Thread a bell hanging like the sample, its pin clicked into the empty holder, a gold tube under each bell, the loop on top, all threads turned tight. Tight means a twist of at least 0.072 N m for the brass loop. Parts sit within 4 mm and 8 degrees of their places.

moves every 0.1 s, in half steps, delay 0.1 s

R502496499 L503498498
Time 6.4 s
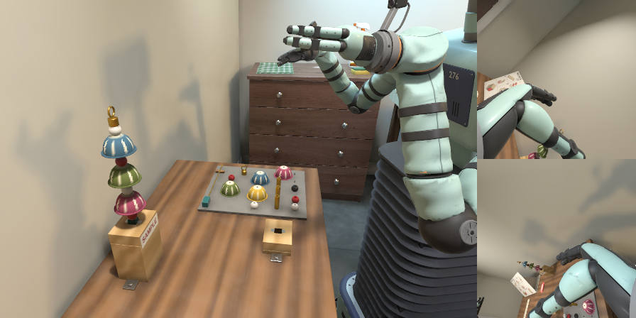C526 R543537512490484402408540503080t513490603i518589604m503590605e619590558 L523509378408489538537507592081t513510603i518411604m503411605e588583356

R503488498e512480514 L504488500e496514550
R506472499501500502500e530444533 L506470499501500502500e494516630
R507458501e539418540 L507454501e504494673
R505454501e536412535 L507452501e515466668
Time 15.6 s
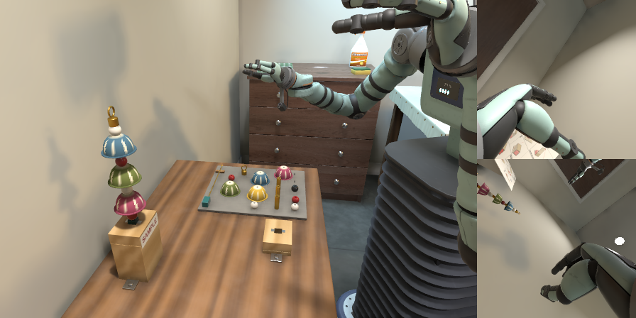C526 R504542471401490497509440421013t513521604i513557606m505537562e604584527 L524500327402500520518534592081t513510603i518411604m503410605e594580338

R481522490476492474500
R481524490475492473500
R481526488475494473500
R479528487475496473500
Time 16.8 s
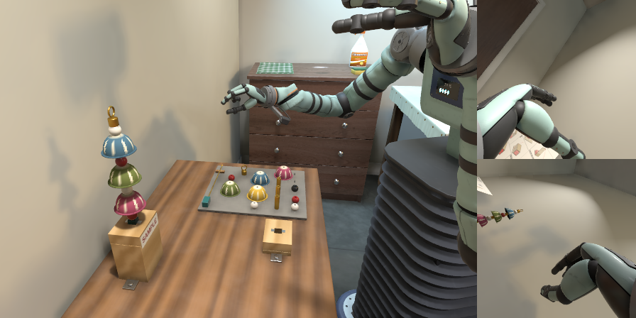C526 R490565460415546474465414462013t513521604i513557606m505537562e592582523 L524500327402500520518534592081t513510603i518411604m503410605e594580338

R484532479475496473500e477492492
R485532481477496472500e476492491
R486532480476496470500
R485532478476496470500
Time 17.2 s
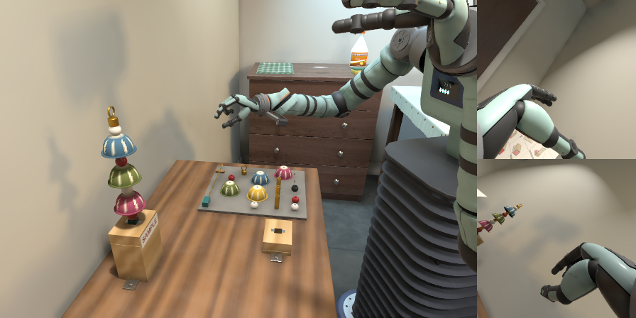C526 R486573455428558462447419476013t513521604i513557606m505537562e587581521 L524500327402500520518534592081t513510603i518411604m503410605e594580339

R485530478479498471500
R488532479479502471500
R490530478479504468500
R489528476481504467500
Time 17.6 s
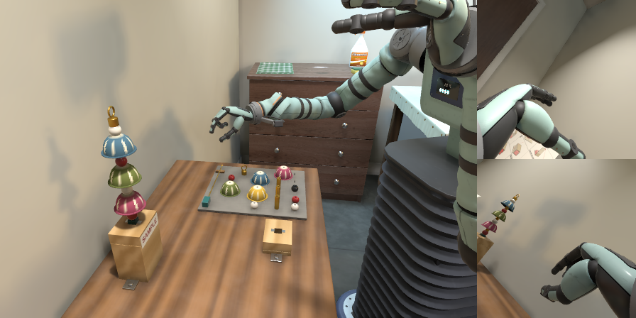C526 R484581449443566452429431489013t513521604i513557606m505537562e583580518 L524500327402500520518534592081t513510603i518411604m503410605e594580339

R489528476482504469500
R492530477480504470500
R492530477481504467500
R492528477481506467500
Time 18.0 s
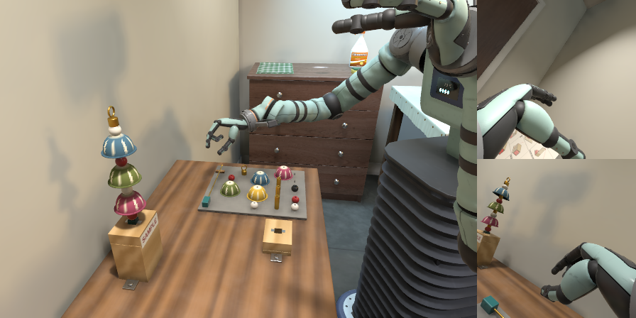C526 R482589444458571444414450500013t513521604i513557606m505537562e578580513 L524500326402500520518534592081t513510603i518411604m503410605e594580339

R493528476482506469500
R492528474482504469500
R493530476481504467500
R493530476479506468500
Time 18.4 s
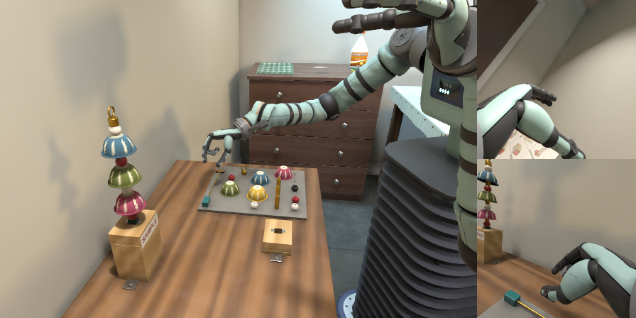C526 R480596438474571435404473509013t513521604i513557606m505537562e574579508 L524500326402500520518534592081t513510603i518411604m503410605e594580339

R493530476480506470500
R494528478483504470500
R495520482487504477500
R498512488491502484500
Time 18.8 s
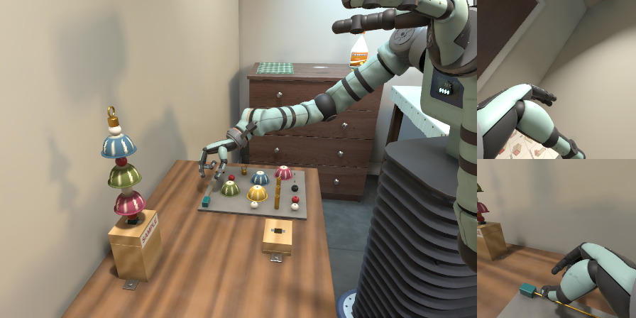C526 R479603433487567427401496514013t513521604i513557606m505537562e570578502 L524500326402500520518534592081t513510603i518411604m503410605e594580339

R501504495
hold
hold
hold
hold
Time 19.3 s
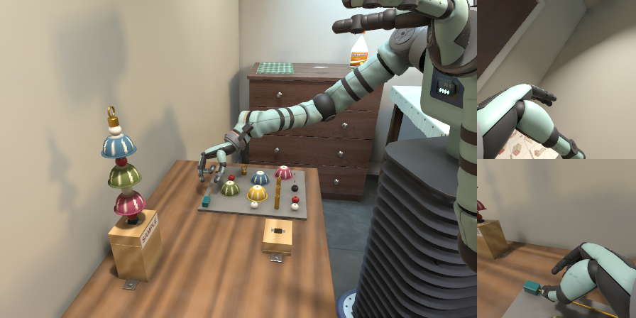C526 R479604432489566426401500514013t513521604i513557606m505537562e569577502 L524500326402499520518534592081t513510603i518411604m503410605e594580339

L502496499
R503494501 L503494498
hold
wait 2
R500510488499502498500
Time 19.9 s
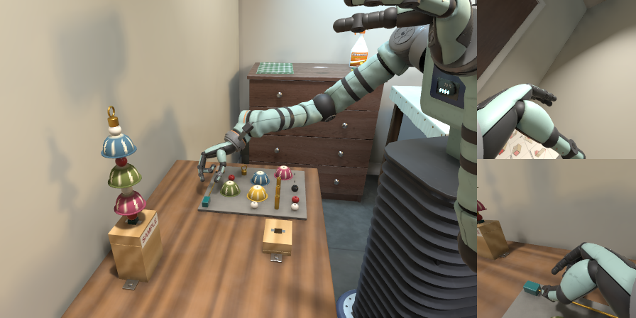C526 R479603432489566426401499514013t513521604i513557606m505537562e569577502 L524500326402499520518534592081t513510603i518411604m503410605e593579338

R498524476
R496532468500502500500 L503498501
R496532468t500504500i500496500
R499526473t500506500i500493500
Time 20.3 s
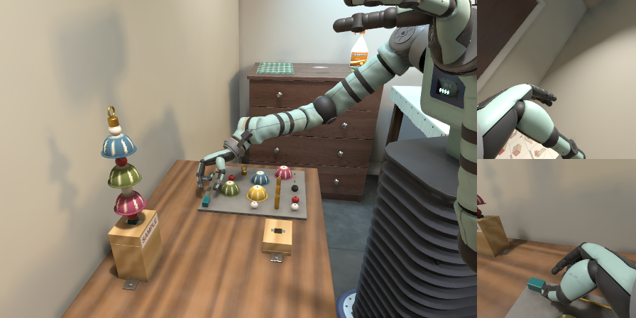C526 R478609427488566426401500516013t513521604i513557606m505537562e569579495 L524500326402500520518534592081t513510603i518411604m503410605e593579338

R500518479
R501508490t500505500i501493500
Rt500501500
Rt501508497i502489496m500500499
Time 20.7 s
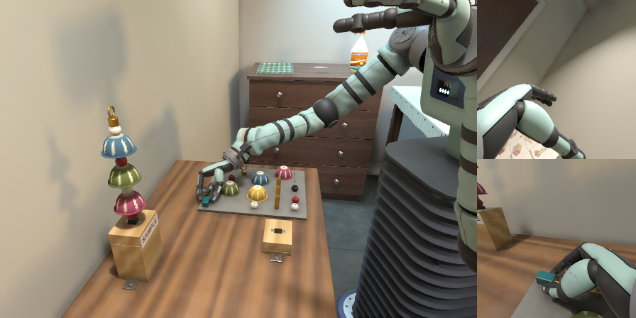C526 R477613423488566426401500516006t513526605i513552606m505537562e568579492 L524500326402499520518534592081t513510603i518411604m503410605e594579338

Rt502517494i503481492m500500497
Rt503525490i505476488
Ri504478489m500500497
R503494501t503525490m500500497
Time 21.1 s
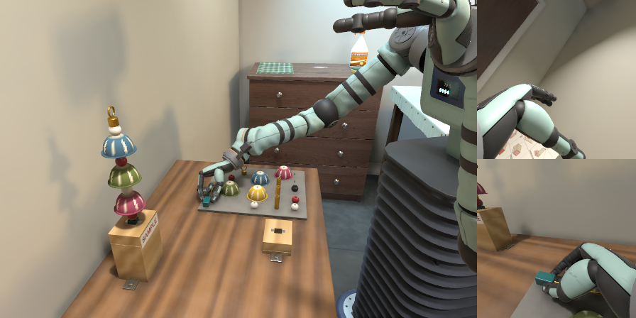C526 R477613423488566426401500516004t513526604i513549605m505537560e568579492 L524500326402500520518534592081t513510603i518411604m503410605e594579338

R502482499505498501500
R502470499513496502500m500500497
R504454495523492503500
R508442491531488506500e474470508
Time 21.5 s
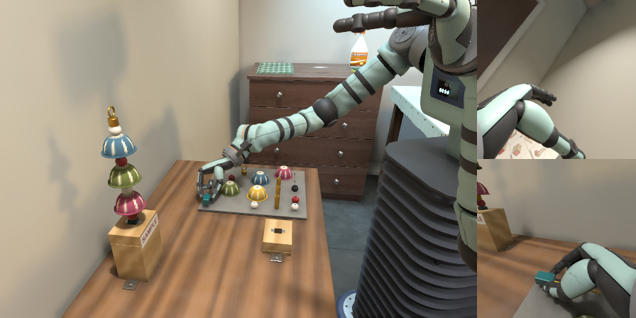C526 R478609423489571430401498514003t512527604i515549605m505537557e567578492 L524500326402499520518534592081t513510603i518411604m503410605e594579338

R515446487531482510500i503477489m500500498
R520456482528478514500
R526464476525476516500
R529470474525476516500t504524490i504478489m500501498 L503496501
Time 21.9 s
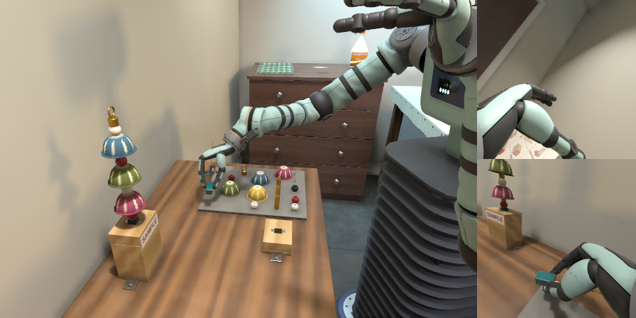C526 R481600420490584446401487498003t512527604i513549605m505537555e563573495 L524500326402499520518534592081t513510603i518411604m503410605e594579338

R532472471525476516500
R532472471523474517500
R532474471523474517500
R533474472525476516500
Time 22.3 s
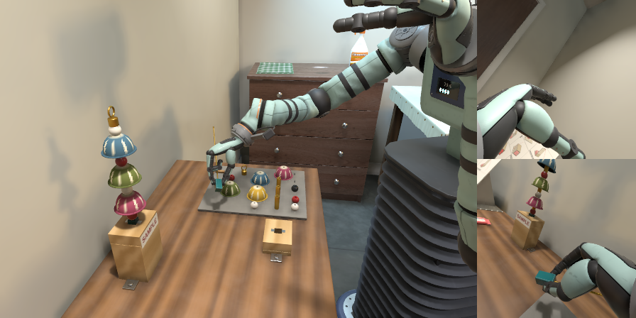C526 R487595414487591460406476477004t513527604i513549605m505538553e561570495 L524500326402499520518534592081t513510603i518411604m503410605e594579338

R533474470523476517500
R533478470523474517500
R533482470525474516500
R534484471525476516500
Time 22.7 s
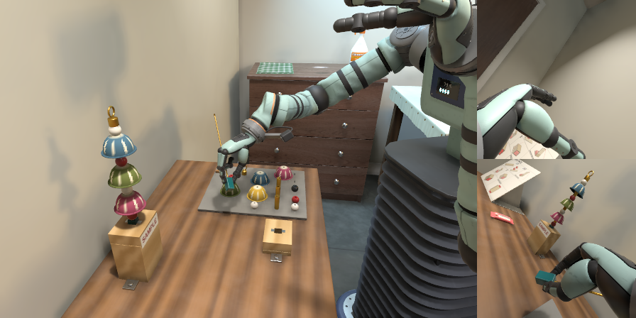C526 R494590408480595475416471455004t513527604i513549605m505538553e559567493 L524500326402499520518534592081t513510603i518411604m503410605e594579338

R534486471523476517500
R533488470523474517500
R533494472525476516500
R533496472525476516500
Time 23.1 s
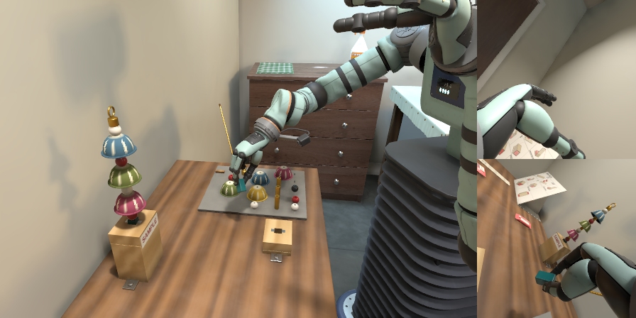C526 R501588402471595488430471435004t513527604i513549605m505538553e556565491 L525500326402499520518534592081t513510603i518411604m503410605e594579338

R533500472525476516500
R534502471523476517500
R534506471523474517500
R534506471523474517500
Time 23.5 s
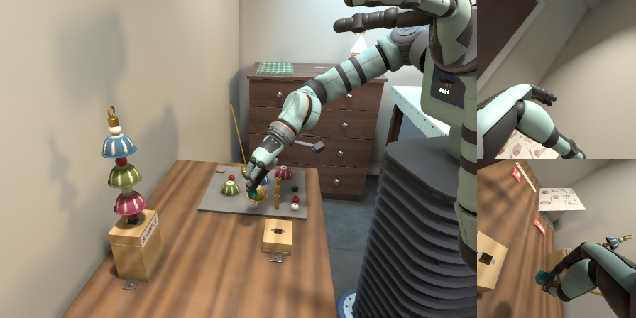C526 R508589396460592499447476419004t513527604i513549605m505538553e555563487 L524500326402499520518534592081t513510603i518411604m503410605e594579338

R534508471525476516500
R534508474525476516500e489484476
R532510475523476517500e490484478
R528514477522478515500
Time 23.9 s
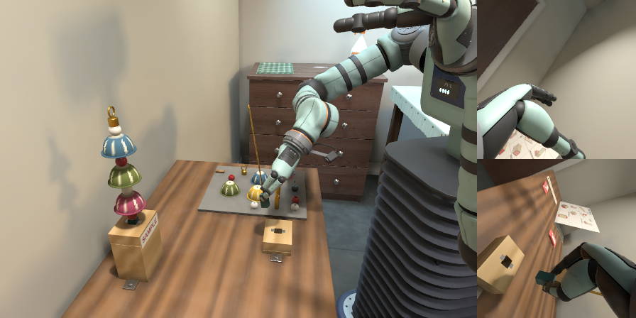C526 R514592390447585507466486407004t513527604i513549605m505538553e553560482 L525500326402499520518534592081t513510603i518411604m503410605e594579338

R526522481519480512500
R522528483515484510500
R518532487511488507500
R514530492508492507500
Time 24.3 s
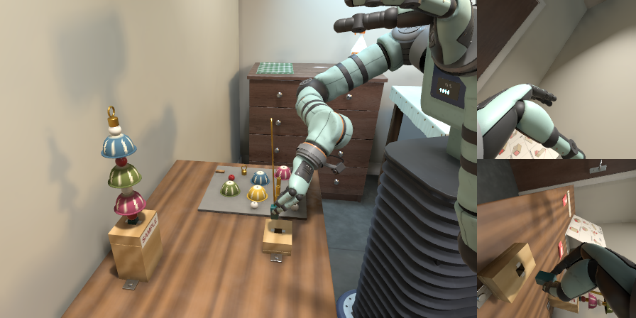C526 R519598386438578510480497402004t513527604i513549605m505538553e554561478 L525500326402499520518534592081t513510603i518411604m503410605e594579338

R510518497505496504500
hold
hold
hold
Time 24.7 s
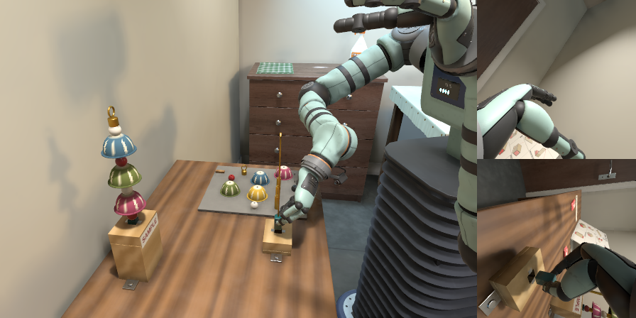C526 R520601385436576510483499401004t513527604i513549605m505538553e554562477 L525500326402499520518534592081t513510603i518411604m503410605e594579338

R502500503
R502504503
R505506504499500503500
R505508504
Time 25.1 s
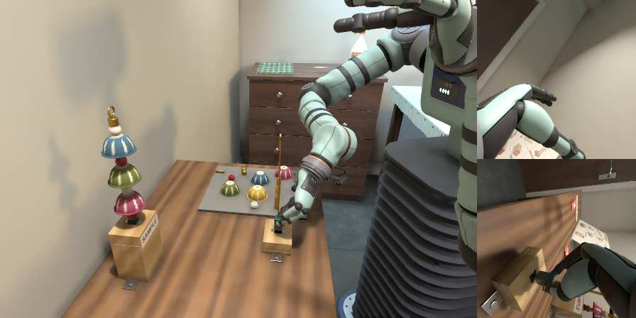C526 R521602385436576510483499401004t513527604i513549605m505538553e555563477 L524500326402499520518534592081t513510603i518411604m503410605e594579338

R504508502
R501508502
R501508502
R504508502
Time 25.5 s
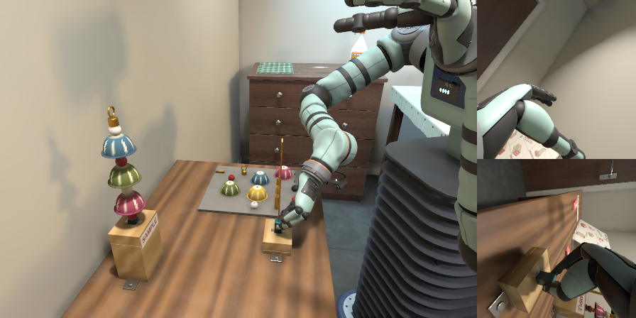C526 R521605386435576510483499401004t513527604i513549605m505538553e556564477 L525500326402499520518534592081t513510603i518411604m503410605e594579338

R504508502
R501508502
R501510502
R501510502
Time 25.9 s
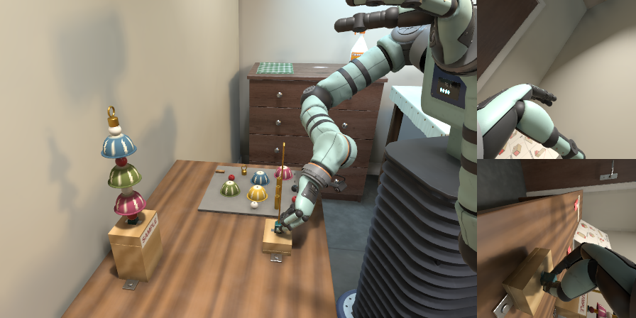C526 R521607386435575510483499401004t512527604i513549605m505538553e556565477 L525500326402499520518534592081t513510603i518411604m503410605e594579338

hold
hold
R501498502t505522491i504480491
R501496502t504516495i503485495
Rt501505499i501495499
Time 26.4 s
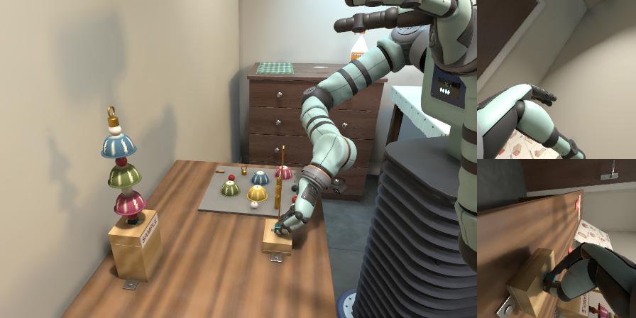C526 R521607386435576510483499401004t513527604i513549605m505538553e556565477 L525500326402499520518534592081t513510603i518411604m503410605e594579338

Rt499500500i500501500
Rt499499500
Rt499498499i499501499
Rt500498499i499502499
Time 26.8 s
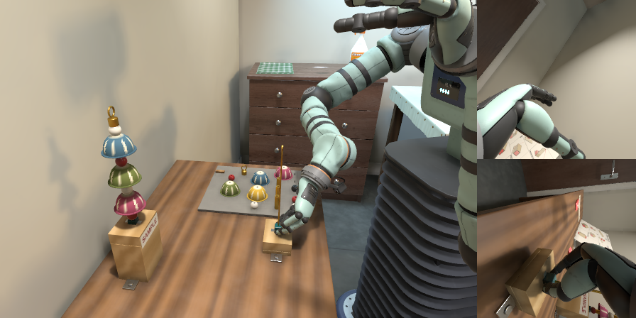C526 R521607386435576510483499401007t512525605i513552606m505538553e556565477 L525500326402499520518534592081t513510603i518411604m503410605e594579338

Rt500496500i499504500
Rt500497500i500504500
R503494501t500499500m500499502
R503486501m500498504
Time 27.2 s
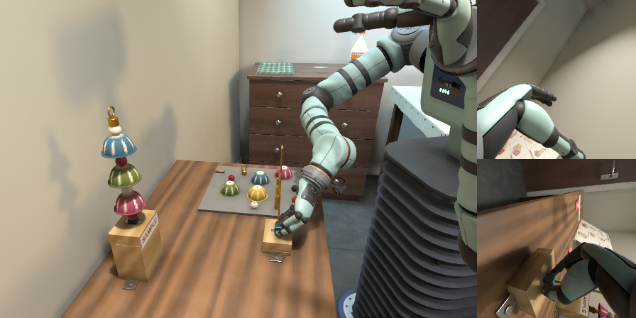C526 R521607386435576510483499401012t512522604i513555605m505538553e556565477 L524500326402499520518534592081t513510603i518411604m503410605e594579338

R501480502t501501500m500499506
R499476503m500500505
R499476503m500500504
R501484502m500500504
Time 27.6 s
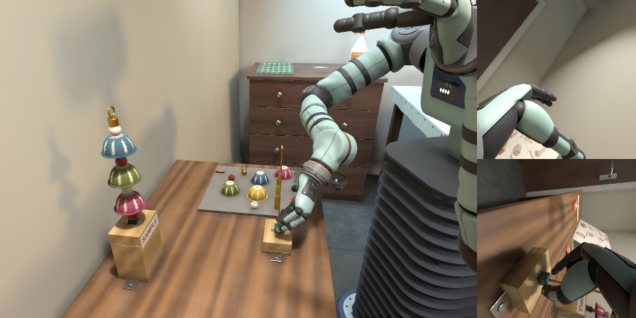C526 R521604386435576510483499401011t513523604i513556605m505536559e555564477 L525500326402499520518534592081t513510603i518411604m503410605e594579338

Rm500500502
Rm500500502
Rt500501500i500498500
Rt500504500i500496500
Ri500496500m500501501
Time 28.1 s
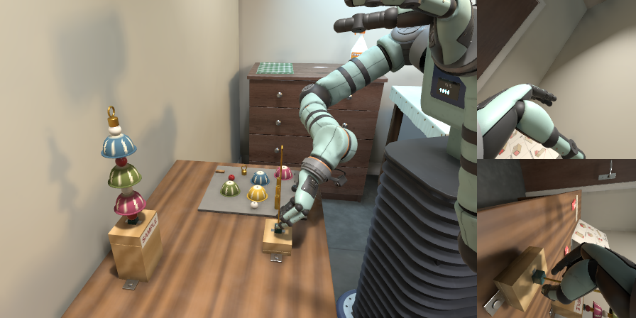C526 R520603386435576510483499401009t513524604i513555605m505536562e555564477 L525500326402499520518534592081t513510603i518411604m503410605e594579338

Ri500495500
Rt500503500i500495500
Ri501495500
Rt500503500i501495500
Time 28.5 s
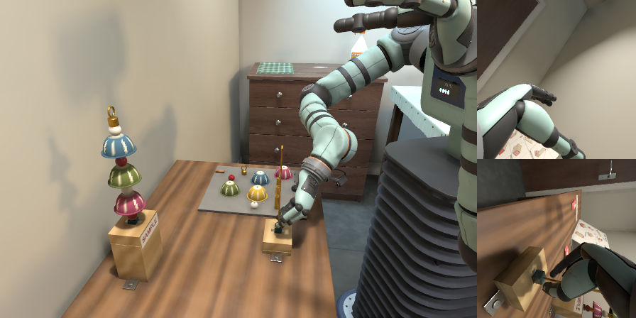C526 R521603386435576510483499401003t513527604i513549605m505537563e555564477 L525500326402499520518534592081t513510603i518411604m503410605e594579338

Rt500503500i501495500
Rt500503501i501495500
Rt499503501i500495500
Rt500504500
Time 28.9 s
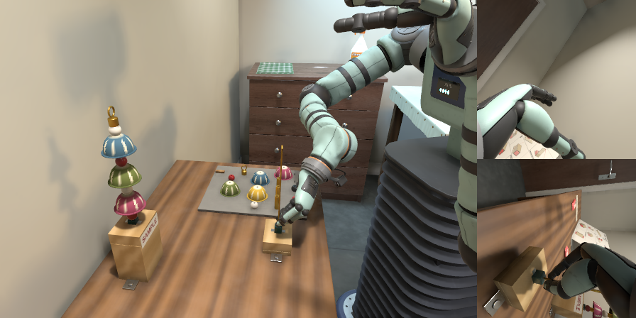C526 R521603386435576510483499401000t513530605i514545606m505537563e555564477 L525500326402499520518534592081t513510603i518411604m503410605e594579338

Rt500506500i500499500
Rt501504499i501496499
Rt501508497i501493497m500500498
Rt501511495i502487495m500500497
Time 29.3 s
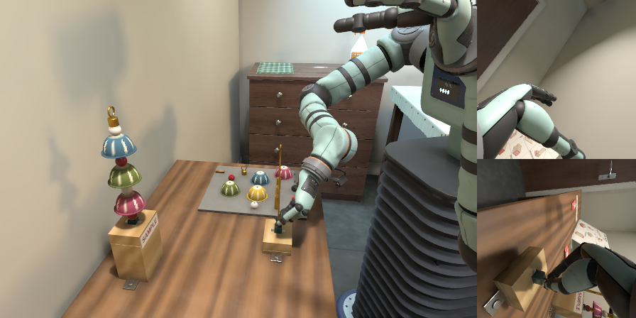C526 R521603386435576510483499401000t513532605i514543606m505537563e555564477 L525500326402499520518534592081t513510603i518411604m503410605e594579338

Rt501512495
R503498501m500500497
Rm500500497
Rt501511496
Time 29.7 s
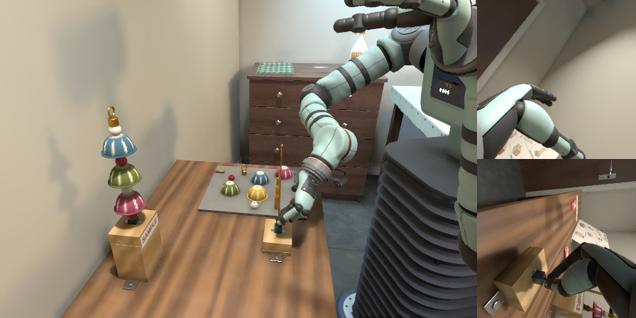C526 R521603385435576510483499401000t513532604i514543605m505537559e555564477 L525500326402499520518534592081t513510603i518411604m503410605e594579338

R501498502m500500497
R501500502
R501502502
R501506502m500500498
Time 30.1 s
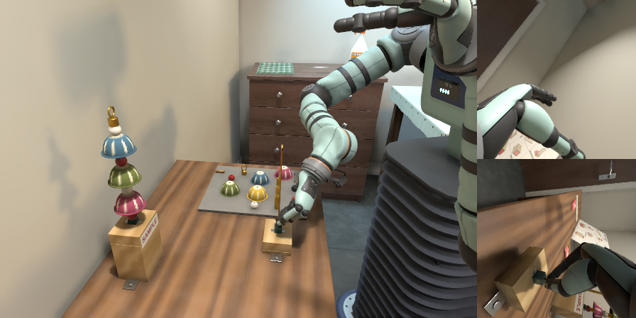C526 R520603385435576510483499401000t512532604i514543605m505537556e555564477 L525500326402499520518534592081t513510603i518411604m503410605e594579338

R499510503
R499512503
R499516503t503511496m500501498
R499520503
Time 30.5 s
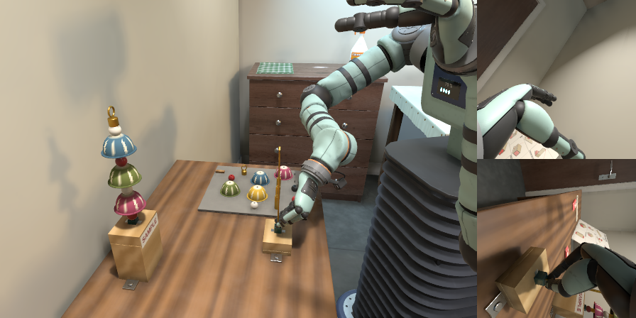C526 R520604385435575510483498401000t511533604i514543605m505537554e556564477 L525499326402499520518534592081t513510603i518411604m503410605e594579338

R498524504
R498528504e499500498
Re497498499
hold
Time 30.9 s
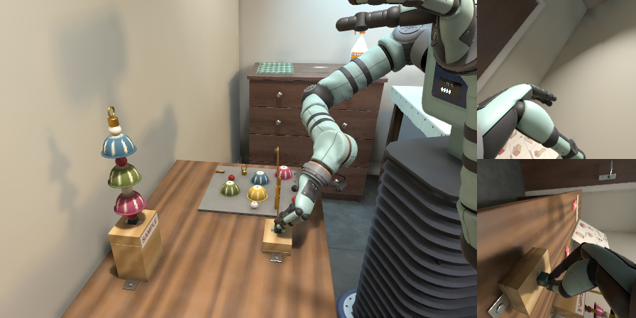C526 R520605385434575510483498401000t508532604i514543605m505538553e555564477 L525499326402499520518534592081t513510603i518411604m503410605e594579338

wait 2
R498522504
R498524504
hold
R496526505
hold
